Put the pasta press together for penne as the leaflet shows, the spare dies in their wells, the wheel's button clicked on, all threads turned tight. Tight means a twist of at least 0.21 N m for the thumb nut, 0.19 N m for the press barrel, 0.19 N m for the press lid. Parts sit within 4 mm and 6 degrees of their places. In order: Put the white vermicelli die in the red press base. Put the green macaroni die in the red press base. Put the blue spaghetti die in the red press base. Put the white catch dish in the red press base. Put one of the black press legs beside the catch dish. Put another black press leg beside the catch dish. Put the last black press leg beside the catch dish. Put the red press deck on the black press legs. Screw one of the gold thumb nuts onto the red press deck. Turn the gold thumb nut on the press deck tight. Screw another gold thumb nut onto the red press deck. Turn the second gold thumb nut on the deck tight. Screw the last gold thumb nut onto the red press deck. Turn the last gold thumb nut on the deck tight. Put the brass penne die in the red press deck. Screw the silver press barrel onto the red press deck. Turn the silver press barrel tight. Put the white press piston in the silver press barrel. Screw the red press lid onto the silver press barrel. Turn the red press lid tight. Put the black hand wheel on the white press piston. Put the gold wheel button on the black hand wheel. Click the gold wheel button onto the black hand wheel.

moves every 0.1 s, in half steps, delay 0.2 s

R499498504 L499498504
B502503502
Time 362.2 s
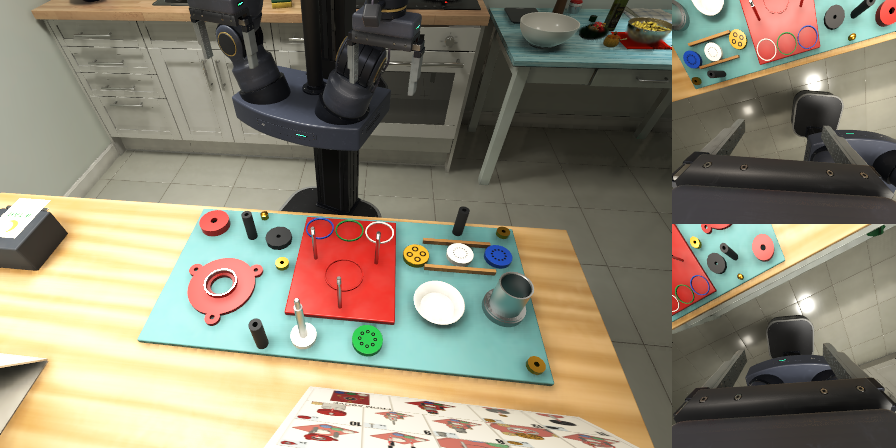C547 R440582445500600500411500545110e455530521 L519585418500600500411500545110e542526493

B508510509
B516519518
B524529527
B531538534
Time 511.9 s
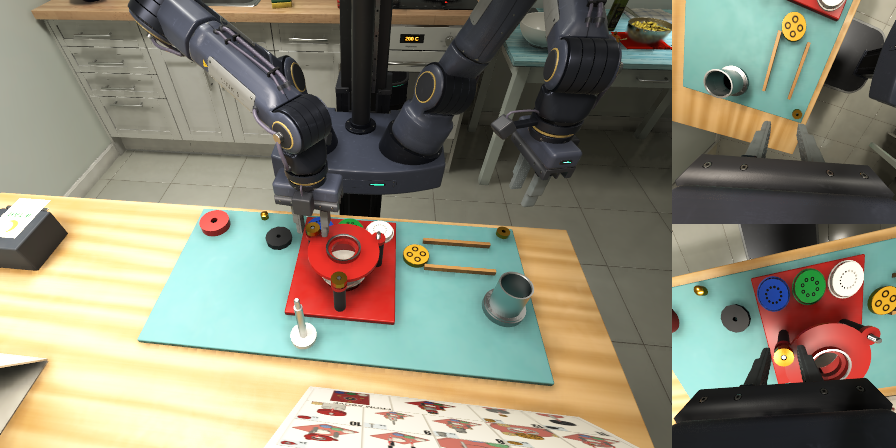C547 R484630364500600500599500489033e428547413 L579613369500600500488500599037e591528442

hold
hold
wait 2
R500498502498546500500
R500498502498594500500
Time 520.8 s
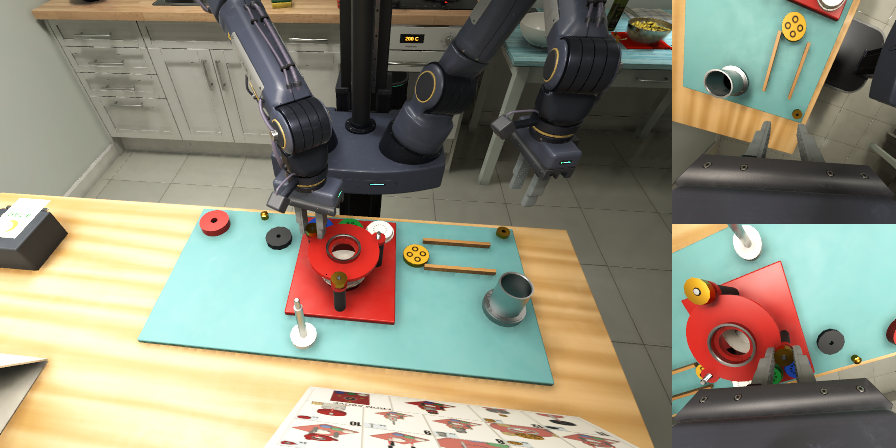C547 R484630364500600500416500554025e451532423 L579613369500600500488500599037e591527442

R501498504498624500500
R501498504500618500500
R501498504500606498500
R501498504498590500500
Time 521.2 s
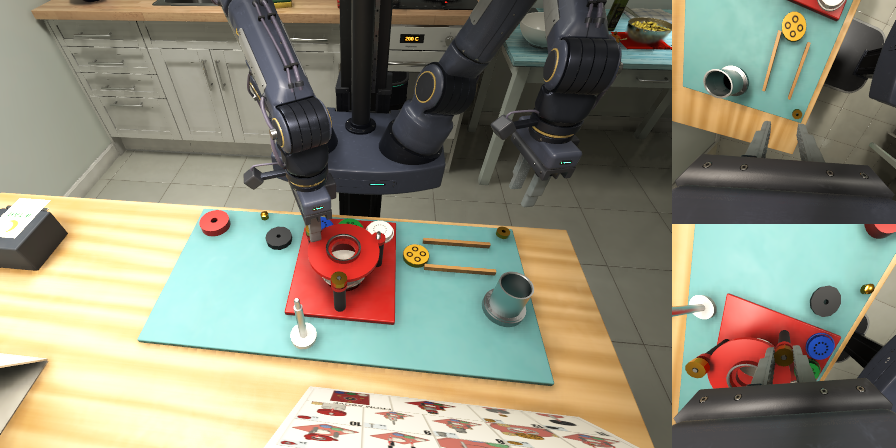C547 R484630364499600500488500599025e457531425 L579613369500600500488500599037e591527442

R501498504500568500500
R501498504500552500500
R501498504500530500500
hold
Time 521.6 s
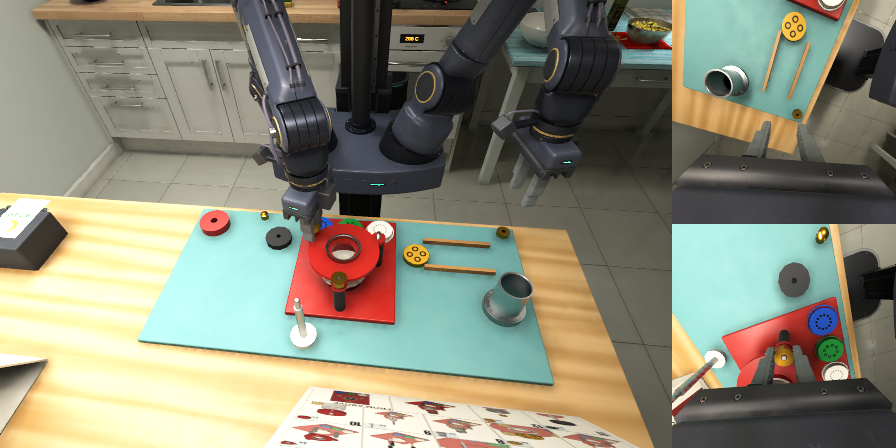C547 R484630364500600500544500590025e461530427 L579613369500600500488500599037e591527442

hold
R500498502500500500500
hold
hold
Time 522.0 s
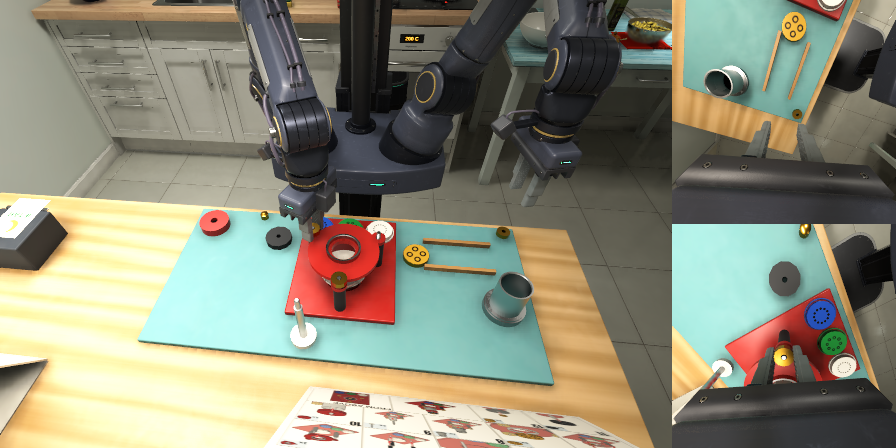C547 R484630364500600500551500586025e462530427 L579613369500600500488500599037e591527442

hold
hold
hold
hold
hold
R500498502500500500512
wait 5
R498500502
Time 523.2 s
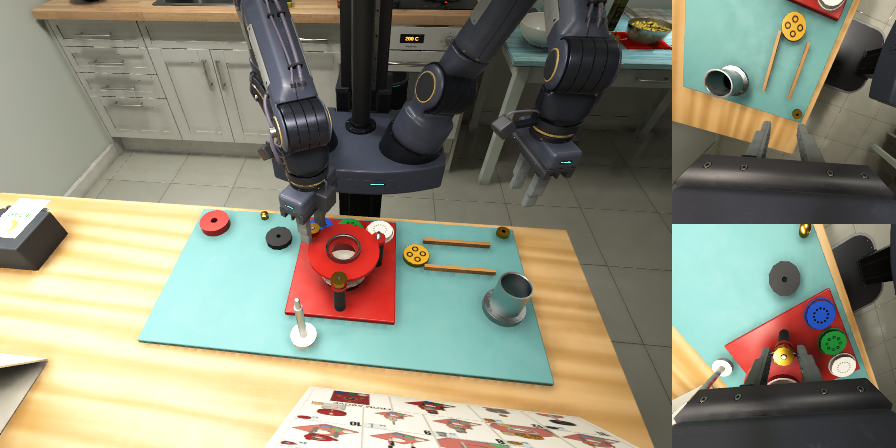C547 R484630364499600500551500586037e462530427 L579613369500600500488500599037e591527442

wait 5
R498500502500504500500
hold
hold
R499496504 L500500502500498500500
R499476504498492498500 L502506509500488500500
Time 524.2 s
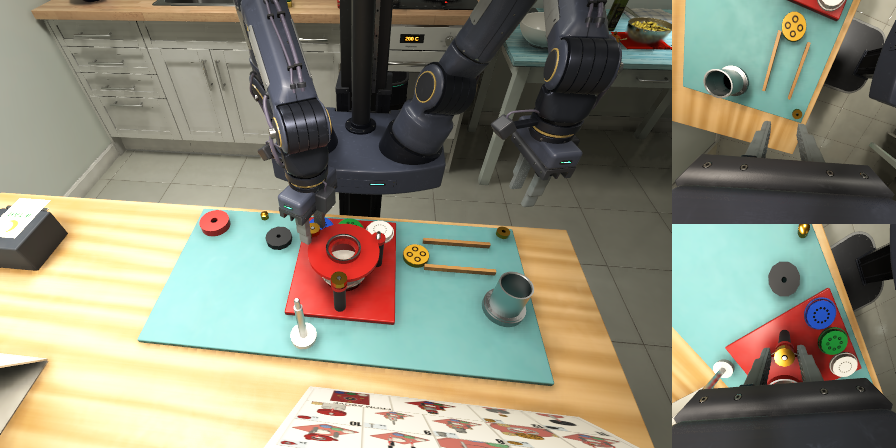C547 R484631364499600500552500585037e462530426 L579613369500600500488500599037e591528442

R495456503498482498500 L508516514500474500507
R467444493500468500500 L510528520500452500500
R434446483500456500500 L512540523500434500500
R403456473500442500500 L513552525500414498500
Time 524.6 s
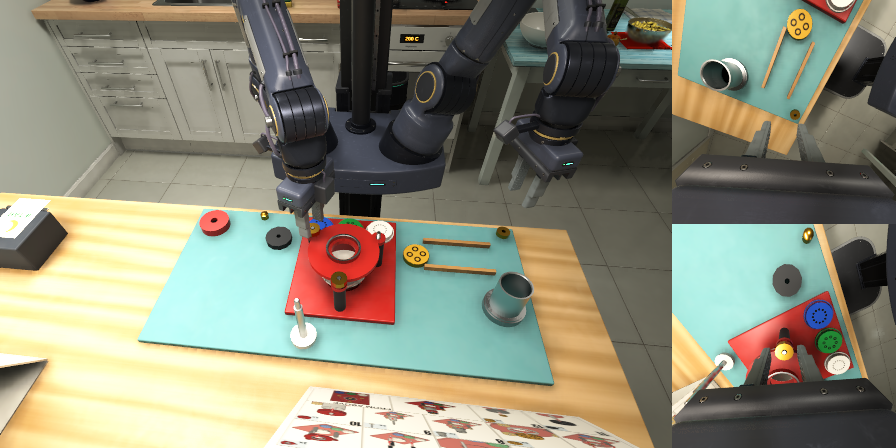C547 R482623363500600500541500591037e458529429 L581617371500600500470500595037e591527443

R384466469500434500500 L513558525500402498500
R374476465500430500500 L514560523500394500500
R372482465500430500500 L512560523500392500500
R372486465500434502500 L512564523500390500500
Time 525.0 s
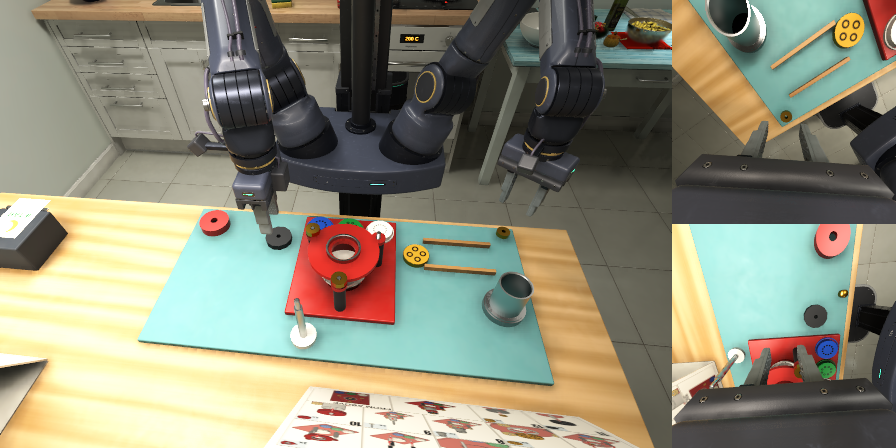C547 R460616357500600500498500600037e447530429 L583629376500600500417500556044e591528441

R376490466500444502500 L510562520500394500500
R396494471500458500500 L508550514500406500500
R411496476500470500500 L504540509500418500500
R440496484500484502500 L501528504498440500500
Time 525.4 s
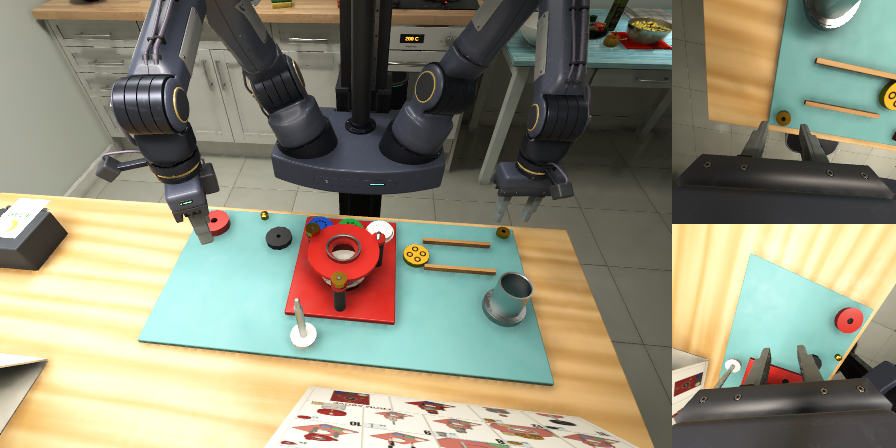C547 R435614349500600500459500591037e438534425 L586641379500600500401500485044e593529436

R461498490500492502500 L502518502498458500500
R480498496 L502508502500476500500
L500504502500488500500
L500500502500494500500
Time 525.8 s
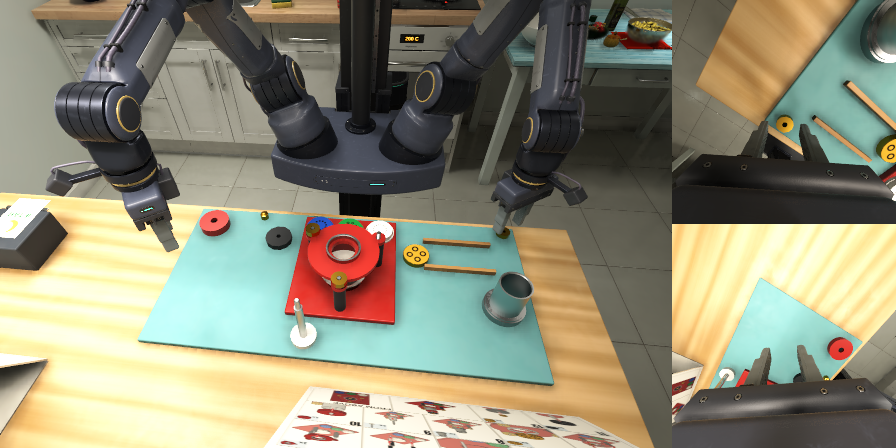C547 R425614347500600500451500587037e435537422 L586646379500600500412500453044e593530433

hold
hold
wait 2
L498510502
L497522504
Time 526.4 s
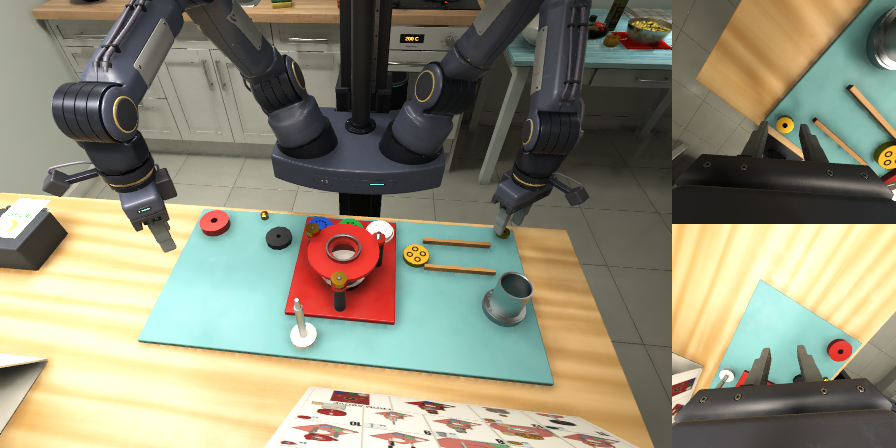C547 R425614347500600500452500587037e435537423 L586646379500600500413500451044e593530433

L497528504
L498524502
L500516502
L500508502
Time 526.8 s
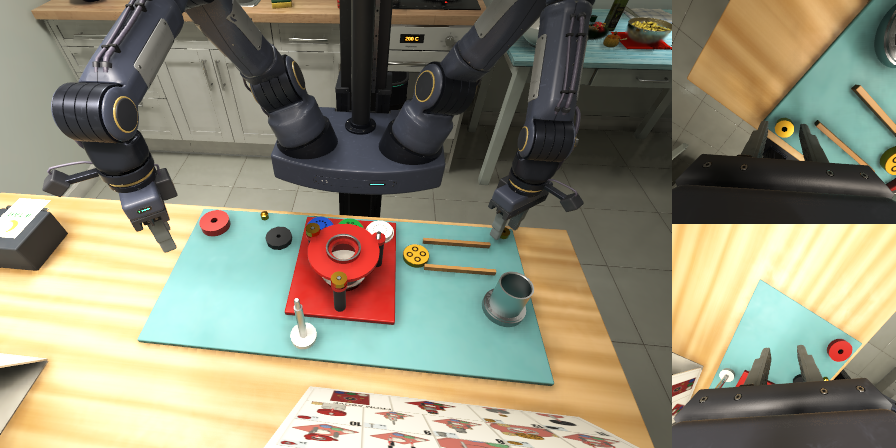C547 R425614347500600500452500588037e435537423 L585651380500600500413500451044e594532429

hold
L500500502
L502500502500500500470
hold
L500498502
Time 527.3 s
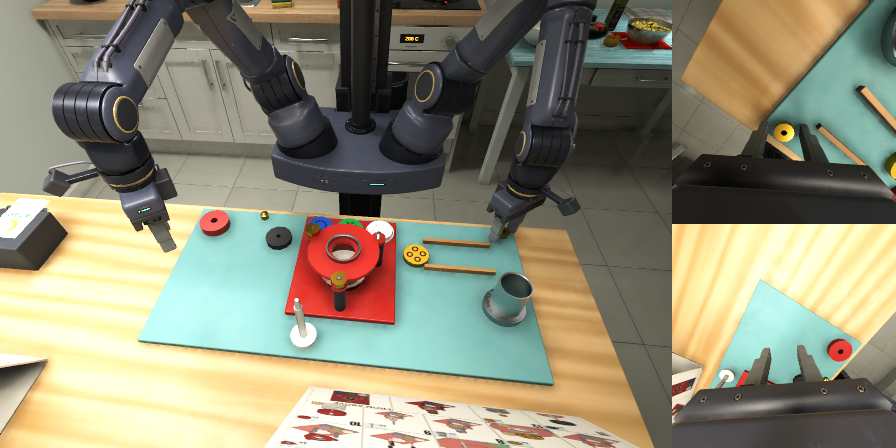C547 R425614347500600500452500588037e435537423 L585653380500600500413500451044e594532428

hold
hold
hold
hold
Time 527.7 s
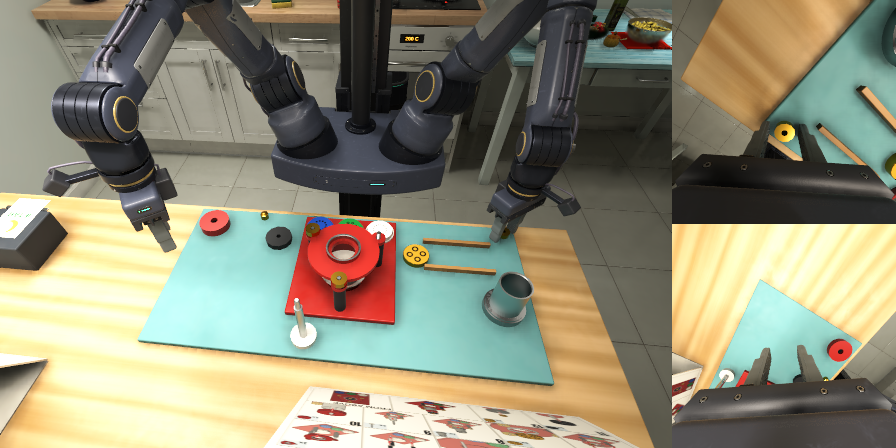C547 R425614347500600500452500588037e435537423 L585653380500600500413500451027e594532428

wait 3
L496486499500494500500
L486472497500486500500
L469456494498474500500
L449450488500462500500
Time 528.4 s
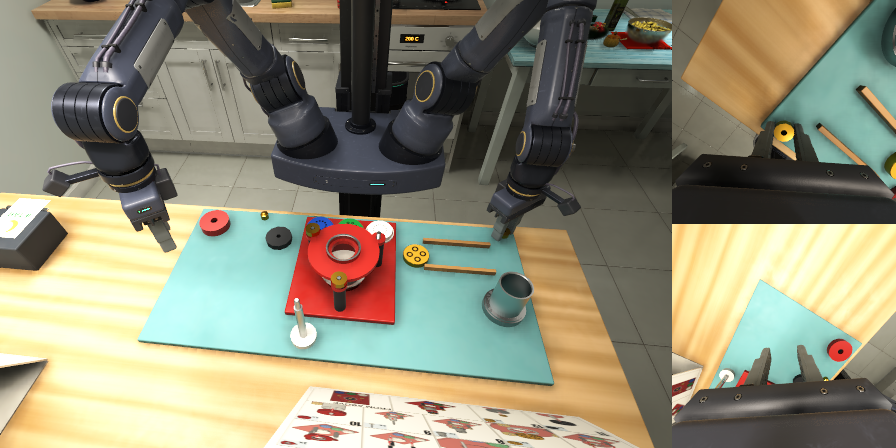C547 R425614347500600500452500588037e435537423 L585651379500600500415500448027e593531429

L426444481500450500500
L407444476500444500500
L395446473500440500500
L397452474500440500500
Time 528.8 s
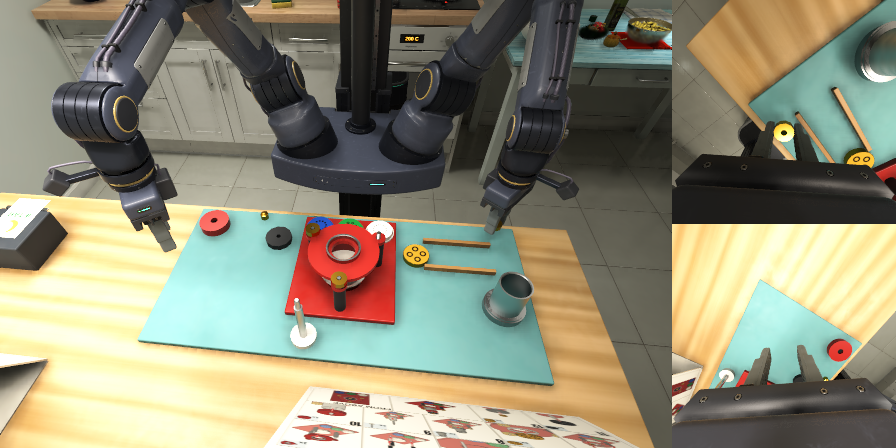C547 R425613347500600500452500588037e435537423 L573640376500600500434500425027e589529432

L397456474500438500500e478504465
L393458473500438502500
L391462473500438502500
L389464472498438500500
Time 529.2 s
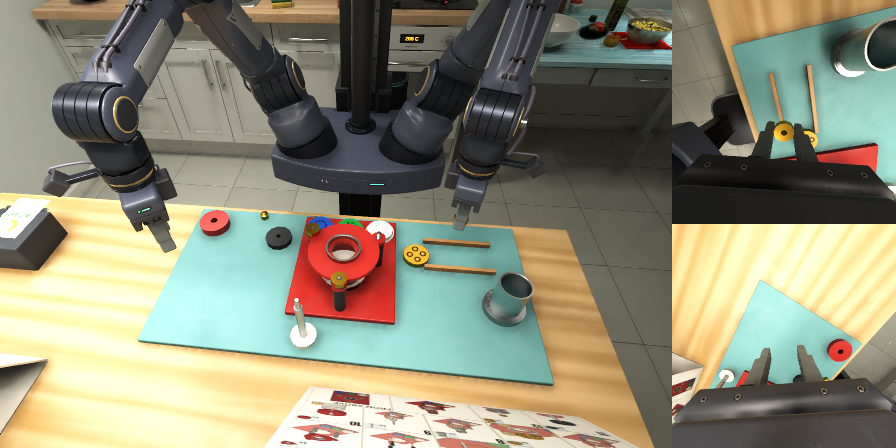C547 R425614347500600500452500588037e435537423 L551631370501600500471501404027e584529425

L390468470498436500500
L396472471500438502500
L411482476500444502500
L432492485500454500500
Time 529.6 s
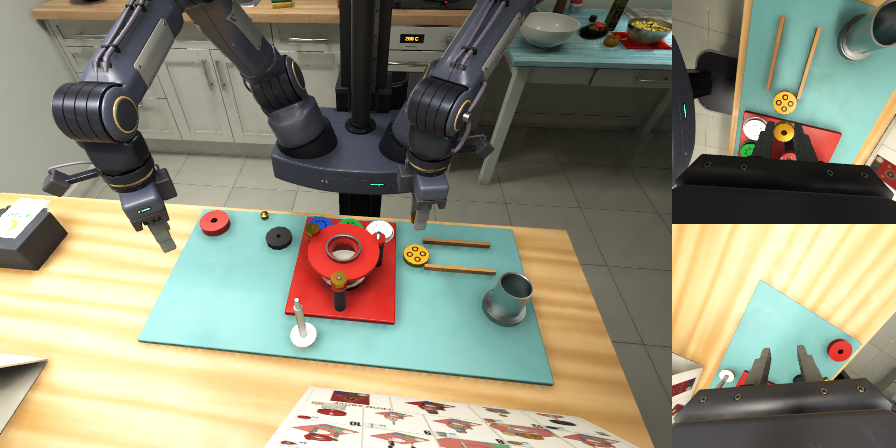C547 R425614347500600500452500588037e435537423 L528624364501600500516500401027e572531416

L457504492498466500500
L482514497498476500500
L498514500500486502500
L502508500500494502500
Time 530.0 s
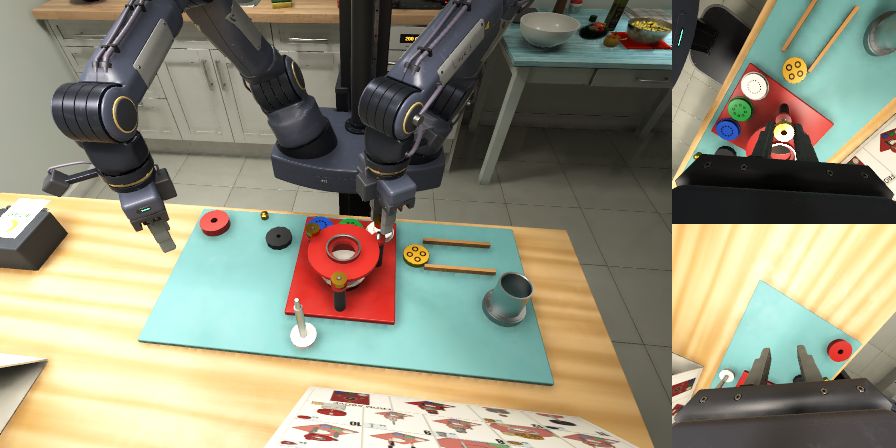C547 R425614347500600500452500588037e435537423 L515623360501600500545500410027e565532412

L502504502500498500500
hold
hold
hold
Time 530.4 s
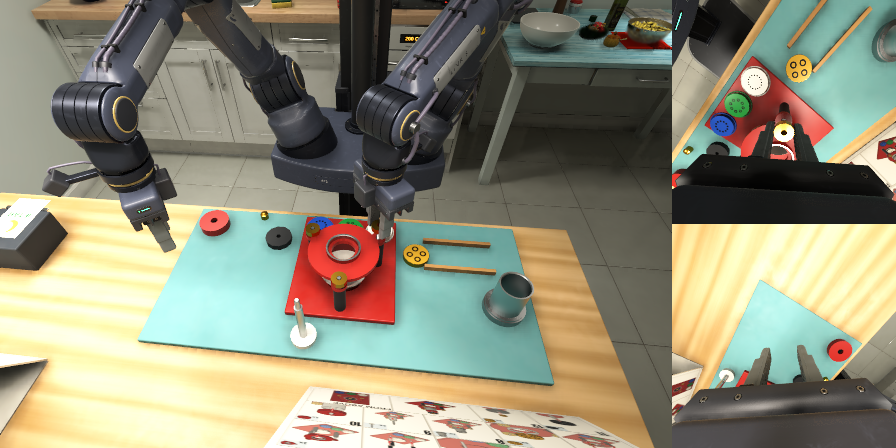C547 R425614347500600500452500588037e435537423 L515625360500600500549500413027e564532411

hold
L504500501
L504502501
L502506502
L502510502
L502512502
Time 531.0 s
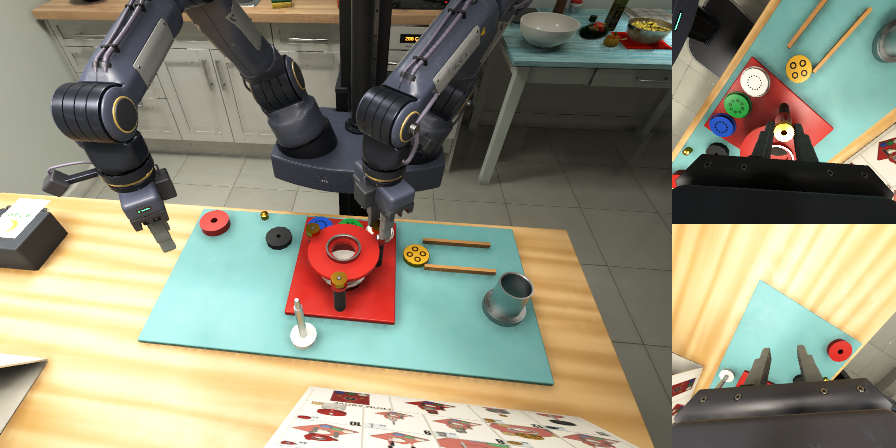C547 R425614347500600500452500588037e435537423 L515625360500600500549500413027e564532411

L502510502
L502510502
L502508502
hold
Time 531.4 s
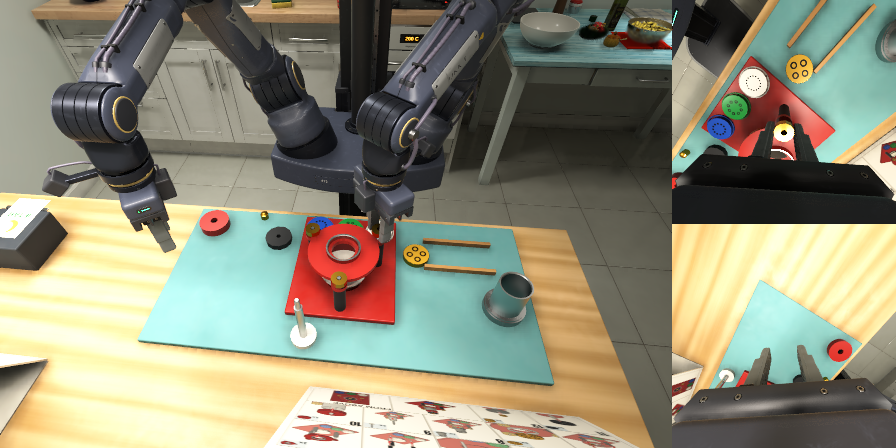C547 R425614347500600500452500588037e435537423 L515628360500600500549500413027e564533410

L502500502
hold
hold
L502500502500548500500
L502500502500598500500e522512482
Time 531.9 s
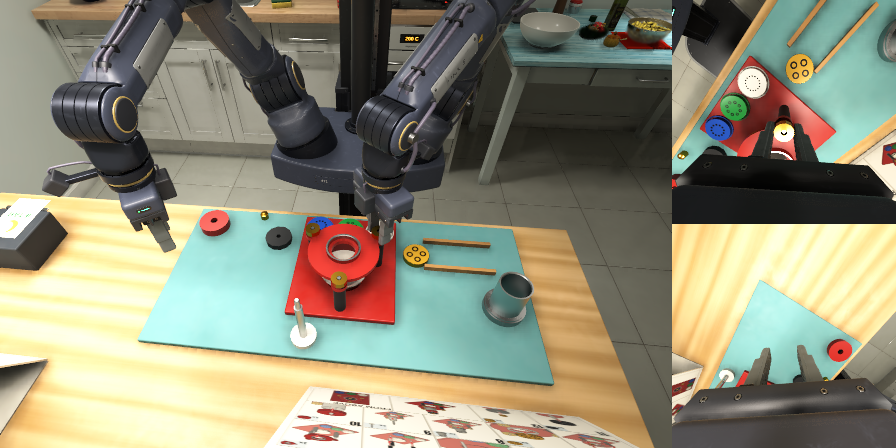C547 R425614347500600500452500588037e435537423 L515629360500600500549500413027e564533410

L502500502500622500500
L501500504500624500500
L501500504500622500500
L501500504500624500500
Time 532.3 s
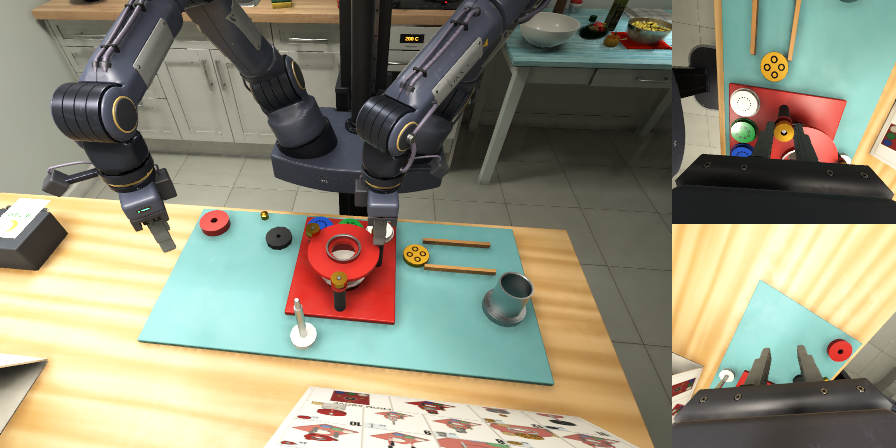C547 R425614347500600500452500588037e435536423 L515629360500600500473500404027e568535407

L501500504500624500500e525520478
L501500504500624500500
L501500504500626500500
L501500504500626500500
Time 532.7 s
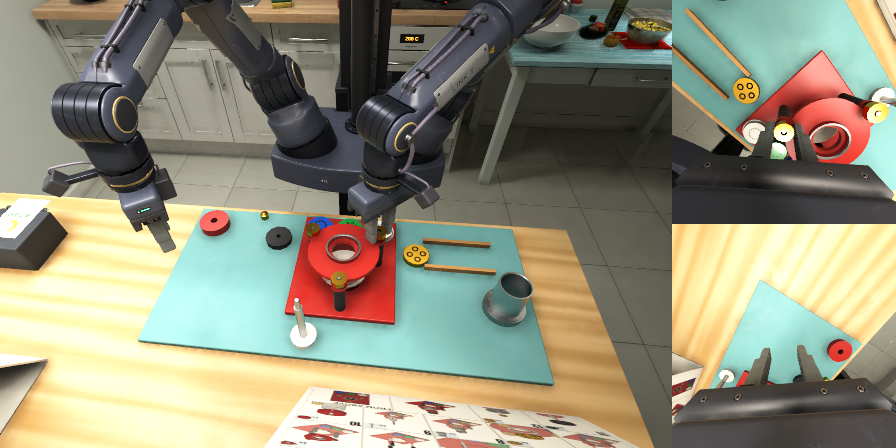C547 R425614347500600500452500588037e435536423 L515629360500600499408500460027e573538403

L501500504500626500500e523524478
L501500504500626498500
L503500505500624498500
L503500505500624500500
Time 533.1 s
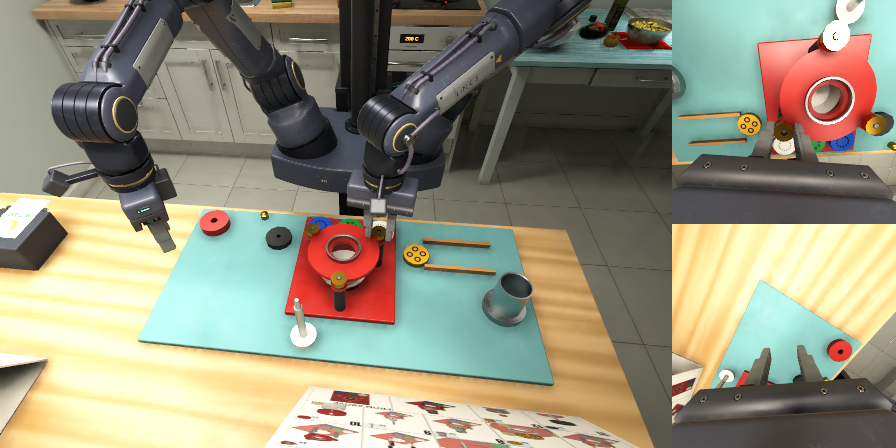C547 R425614347500600500452500588037e435536423 L515629360500600499412500547027e578542400

L504500503500624498500e521530476
L504500503500626498500
L504500503500626498500
L502500502500624498500
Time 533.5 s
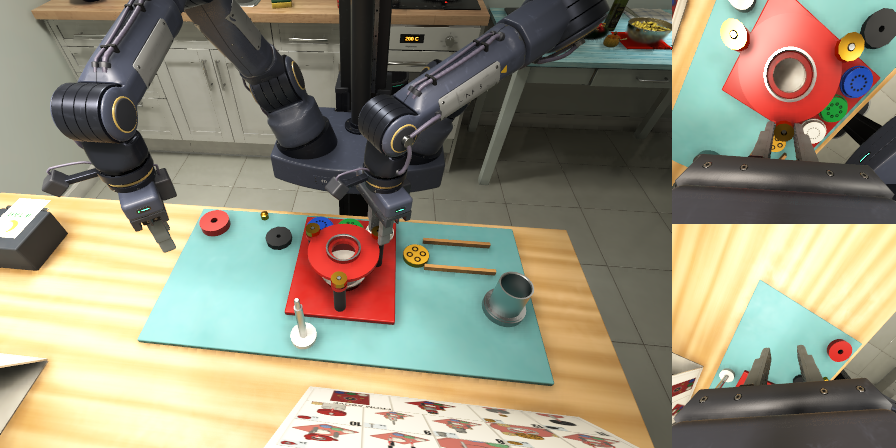C547 R425614347500600500452500588037e435536423 L515629360500600500482500598027e582548396

L502500502500624498500e517536475
L502500502500624500500
L502500502500624500500
L502500502500622500500
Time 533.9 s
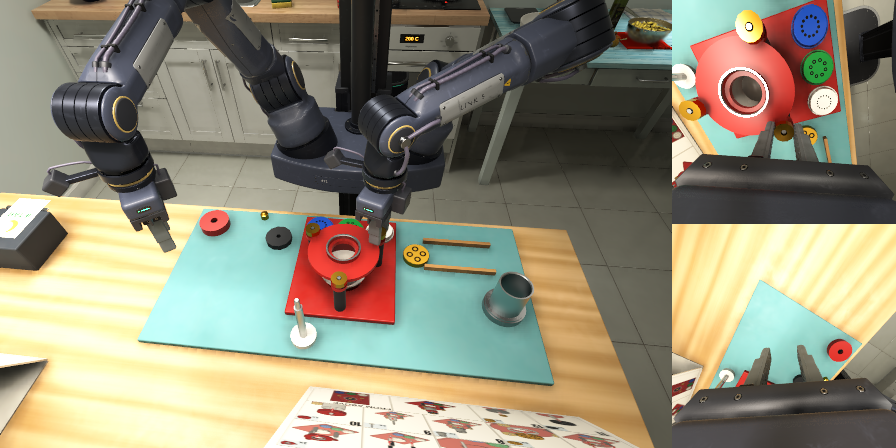C547 R425614347500600500452500588037e435536423 L515629360500600500566500575027e586554391

L502500502500624500500e513540476
L502500502500624498500
L502500502500624500500
L502500502500622500500e508538481
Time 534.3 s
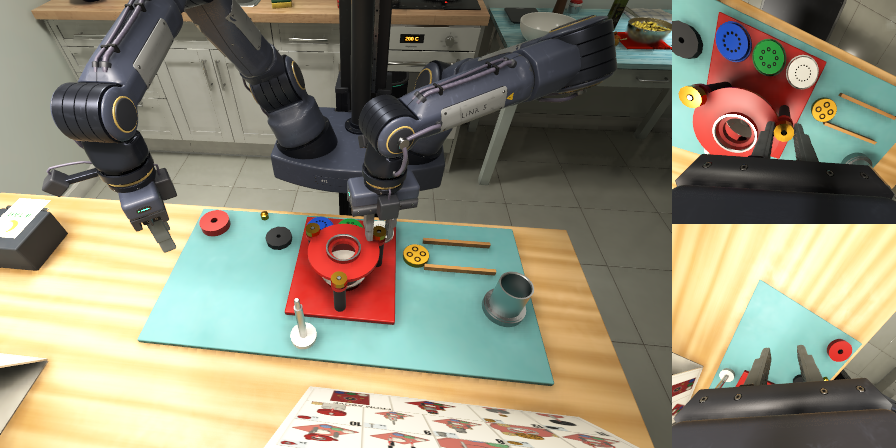C547 R425614347500600500452500588037e435536423 L515629360500600500600500507027e588559388

L502500502500626498500
L502502502500618500510
L502500502500574500500
hold
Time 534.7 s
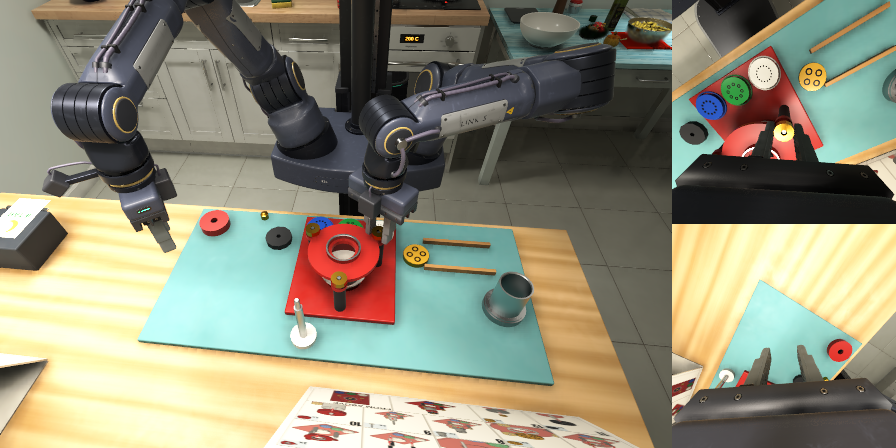C547 R425614347500600500452500588037e435537423 L515629360500600500562500421027e590568384

hold
L500500502
L500500502500500500500
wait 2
L500498502500452500500e498494502
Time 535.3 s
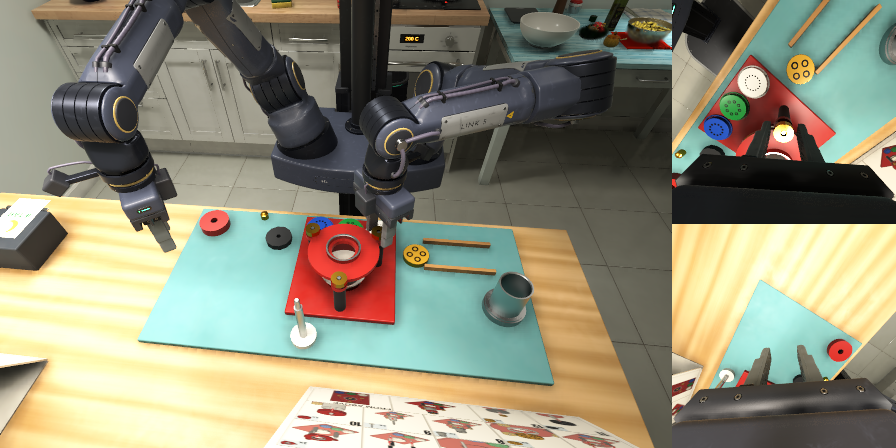C547 R425614347500600500452500588037e435537423 L515629360500600500550500414037e590569384

L500498502500406500500
L502498502500382500500
L502498502500384500500e493470515
L500498502498380500500
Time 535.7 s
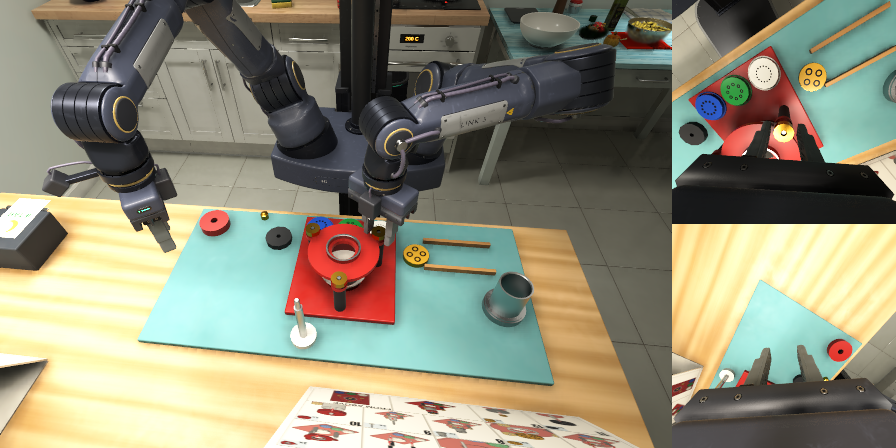C547 R425614347500600500452500588037e435537423 L515629360500600500587500451037e589564386

L500498502498384500500
L502496502500382500500e489472514
L502498502500380500500
L502498502500382500500
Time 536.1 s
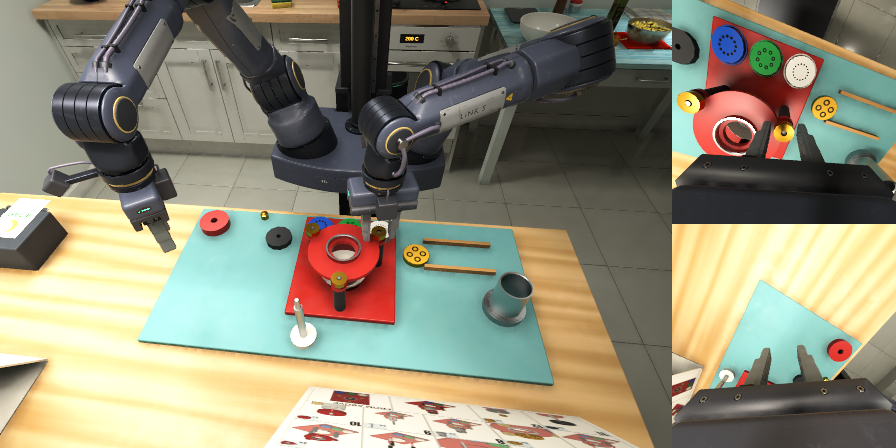C547 R425614347500600500452500588037e435536423 L515629360500600500594500534037e587558389

L499498504500382500500
L500498502500384500500e487476516
L502498500500380500500
L502498500500380500500
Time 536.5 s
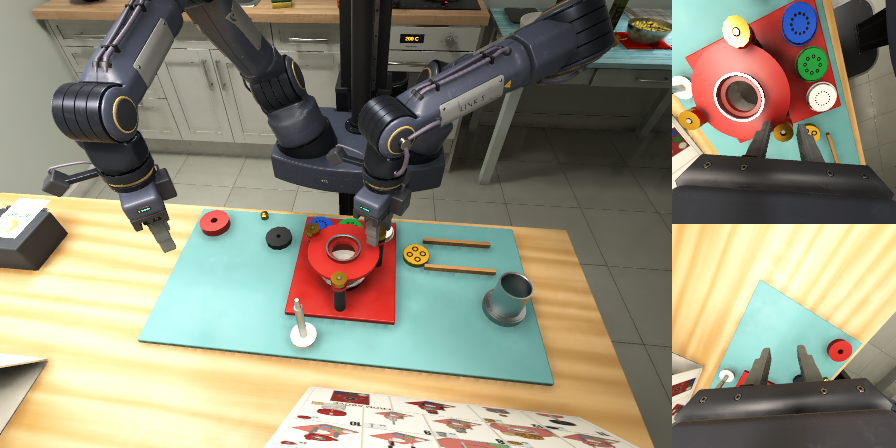C547 R425614347500600500452500588037e435536423 L515629360500600500537500593037e584551393

L502498502498382500500e482476517
L499498504498384500500
L499498504500382500500
L500498502500382500500
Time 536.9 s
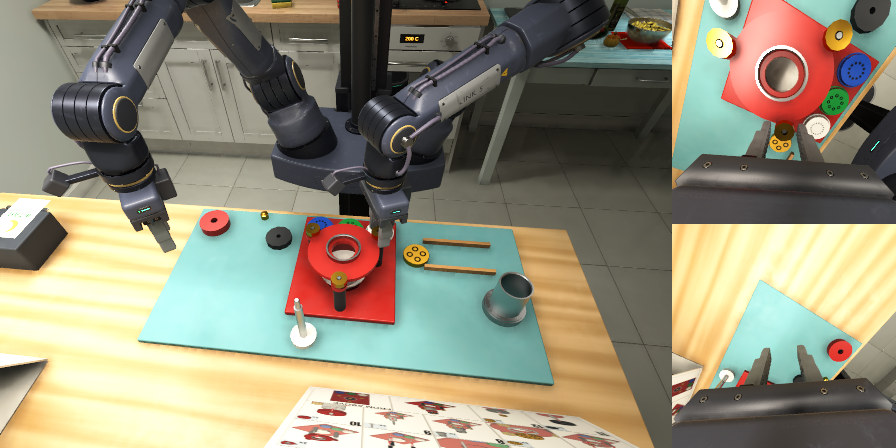C547 R425614347500600500452500588037e435537423 L515629360500600500454500589037e580546397

L502500500500384500500e483482513
L502498500500382500500
L502498502500382502500
L500498502498382500500
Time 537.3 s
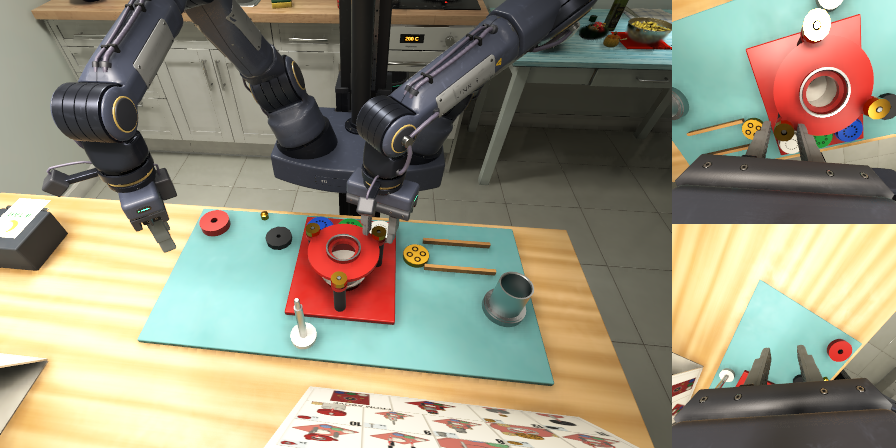C547 R425613347500600500452500588037e435536423 L515629360500600500403500524037e576541400

L502498502500384500500e481486513
L500498502500382500500
L502500502500390500477
L500498502498428500500
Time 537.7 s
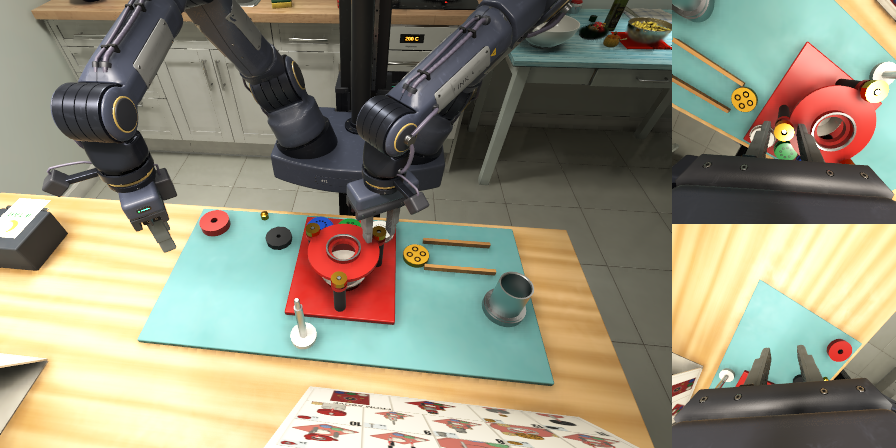C547 R425614347500600500452500588037e435536423 L515629360500600500417500444037e572538404

L502498502500472500500
hold
hold
hold
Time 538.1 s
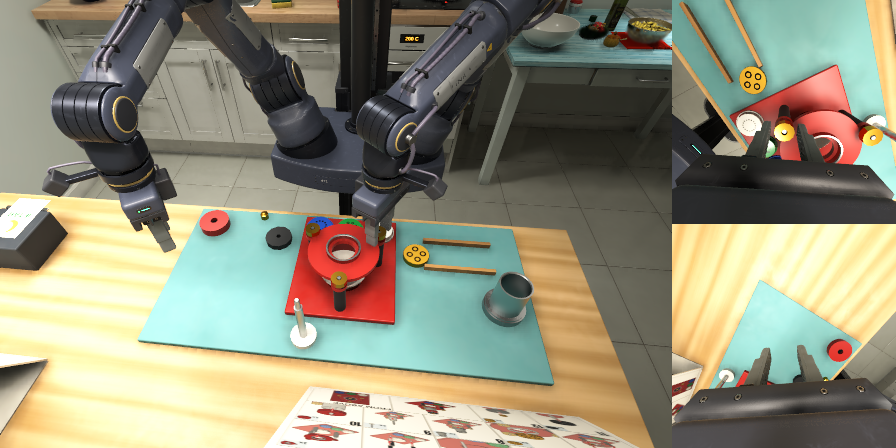C547 R425614347500600500452500588037e435536423 L515629360500600500440500420026e570536405

hold
hold
L502500502500550500500
L502500502500600500500e522516482
L502500502500622500500
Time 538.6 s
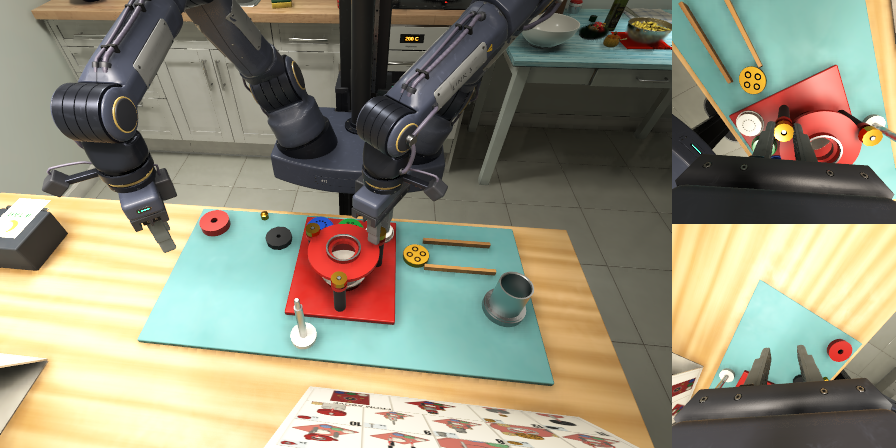C547 R425614347500600500452500588037e435536423 L515629360500600500430500429025e571537405

L502500502500624500500
L502500502500624500500
L502500502500624500500e525524478
L502500502500626500500
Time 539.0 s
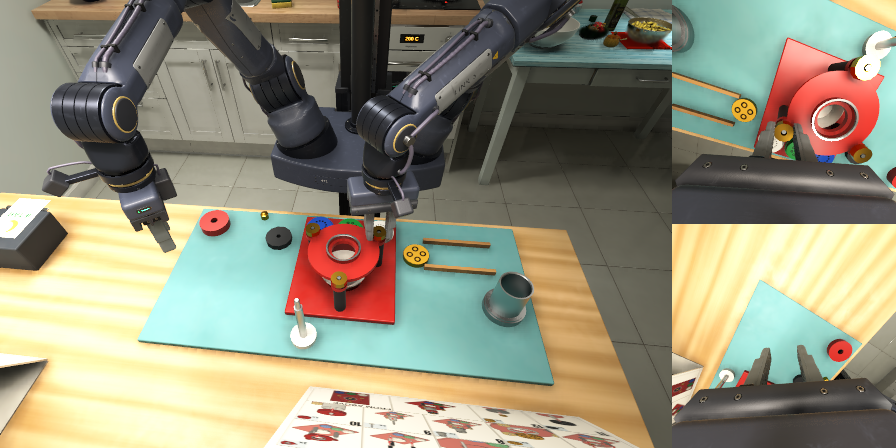C547 R425614347500600500452500588037e435536423 L515629360500600500400500509025e575540401

L502500502500626500500
L502500502500624500500
L502500502500624500500e523530478
L502500502500624500500
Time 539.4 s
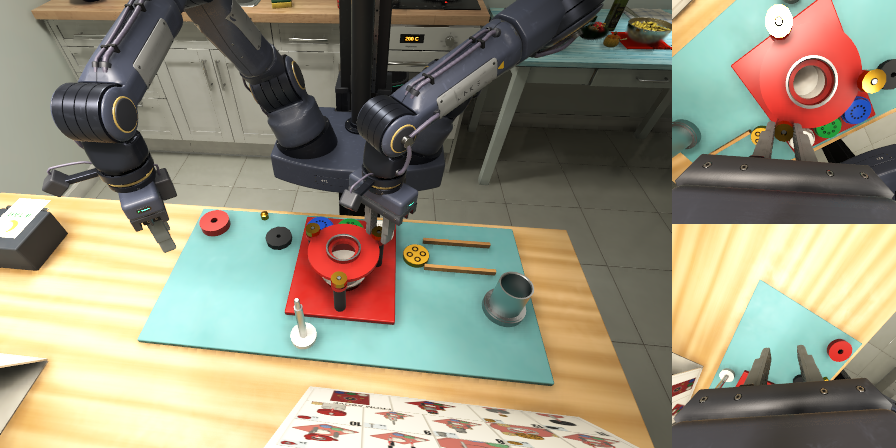C547 R425614347500600500452500588037e435536423 L515629360500600500445500584025e580545397

L502500502500624500500
L502500502500624500500e517532477
L502500502500626500500
L502500502500622500500
